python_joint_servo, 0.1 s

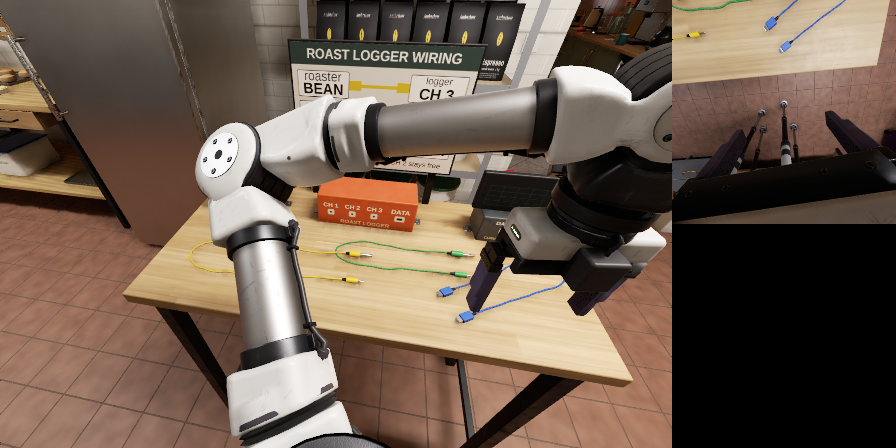R joints -26 110 55 124 52 105 70, 460 -212 240, 0 0 -100, 0 -100 0, 110. Torso joints 627. Base. Camera 254 3 527, 76 3 -65, 4 -100 0
arm.servo_j([-0.456, 1.923, 0.953, 2.171, 0.913, 1.828, 1.226])
arm.gripper.move(0.110)
torso.move(0.627)
base.move(0.000, 0.000, 0.000)

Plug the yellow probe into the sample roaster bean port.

arm.servo_j([-0.455, 1.923, 0.954, 2.170, 0.913, 1.828, 1.226])
base.move(0.028, 0.038, -0.031)
